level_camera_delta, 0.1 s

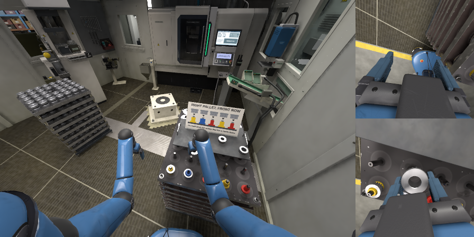R 109 686 436, -4 97 22, 98 0 21, 57. L -289 733 426, 0 100 0, 100 0 -7, 94. Base. Camera 911, 0 67 74, 100 0 0

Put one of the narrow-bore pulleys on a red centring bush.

R526504451499504500488 L500500500 B500500500
